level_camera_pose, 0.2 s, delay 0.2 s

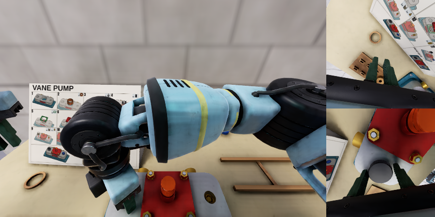R -94 318 135, 0 100 0, 66 0 -75, 59. L -386 221 205, 0 100 1, 87 0 50, 14. Base. Camera 407, 0 51 86, 100 0 0
R476579284500600500566500425059 L403555301500600501587500550014 B500500500

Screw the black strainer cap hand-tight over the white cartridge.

R477579284500600501600500501059
